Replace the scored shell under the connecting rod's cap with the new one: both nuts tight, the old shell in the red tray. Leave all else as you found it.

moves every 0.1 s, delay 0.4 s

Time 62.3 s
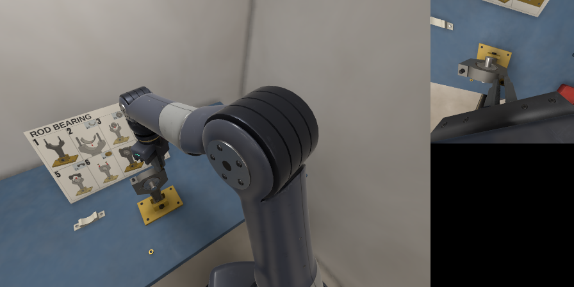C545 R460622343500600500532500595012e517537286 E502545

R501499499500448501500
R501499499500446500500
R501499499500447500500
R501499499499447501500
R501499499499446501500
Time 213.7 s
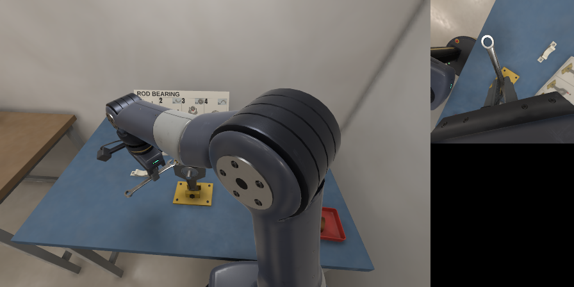C545 R459617331500600501428500569013e519532278 E502545

R499502502500504500500
R496505504499509500500
R495506505499509500500
R497505504500507500500
R500502504500505501500
R501500504500504501500
R501499504500504500500
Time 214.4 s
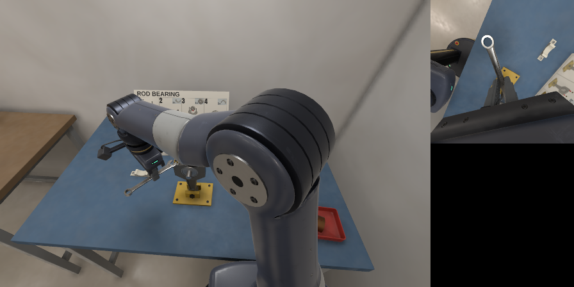C545 R458619332500600500432500574013e518533280 E502545

R500499504501505500500
R498500505500507500500
R498500507500509500500
R499500510500512500500
R500499512501514500500
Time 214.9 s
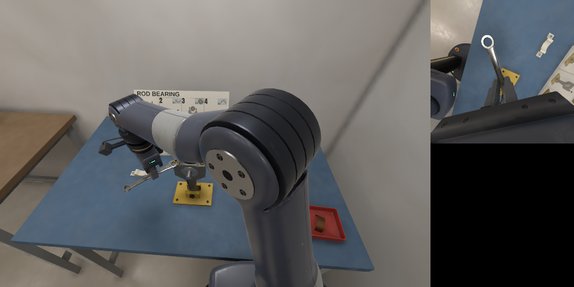C545 R457620335500600499440500580013e517534282 E502545

R503500512501512500500
R506500511501508499500
R509499508
R503499502
hold
